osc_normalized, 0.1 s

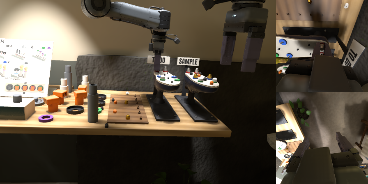R 524 -100 285, 0 0 -100, 0 -100 0, 94. L 425 427 181, 0 0 -100, 16 99 0, 16. Base. Camera 239 -600 345, 10 96 -27, 99 -8 6

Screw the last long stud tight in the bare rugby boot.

[0.000, 0.000, 0.000, 0.000, 0.000, 0.000, -1.00, 0.001, 0.002, 0.000, 0.000, 0.000, -0.318, 0.82, 0.000, 0.000, 0.000]
